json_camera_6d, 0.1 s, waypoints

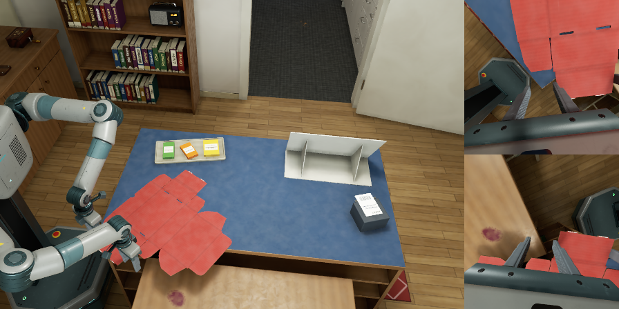R -405 440 1548, -1 70 72, -79 -44 43, 59. L -584 338 1643, -1 69 72, 79 45 -42, 59. Base. Camera 1429, 1 -70 -72
{"right": {"position": [-0.405, 0.440, 1.548], "rotation": [-0.613, 0.563, -0.553, -0.790, -0.442, 0.425], "gripper": 0.059}, "left": {"position": [-0.584, 0.338, 1.643], "rotation": [0.613, -0.569, 0.548, 0.790, 0.446, -0.420], "gripper": 0.059}, "base": [0.000, 0.000, 0.000]}

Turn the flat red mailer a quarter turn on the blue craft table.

{"right": {"position": [-0.401, 0.442, 1.547], "rotation": [-0.575, 0.584, -0.572, -0.818, -0.417, 0.397], "gripper": 0.059}, "left": {"position": [-0.585, 0.348, 1.633], "rotation": [0.570, -0.585, 0.577, 0.821, 0.412, -0.395], "gripper": 0.060}, "base": [0.000, 0.000, 0.000]}
